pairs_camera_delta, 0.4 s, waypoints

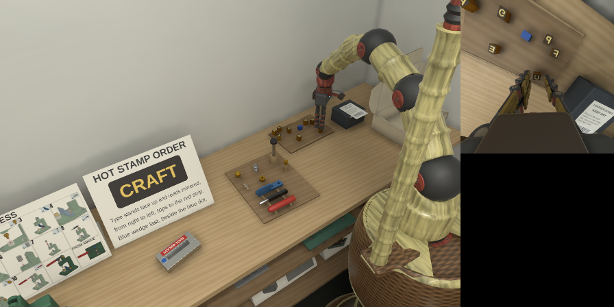R 434 -150 1692, 9 75 66, 48 -61 62, 31. Base. Camera 1113, -9 -74 -66

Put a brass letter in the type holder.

position x=+4 y=+15 z=+11 rotation rx=+0.9 ry=+6.4 rz=+5.5 | base forward=+0 left=+0 turn_left=+0.0
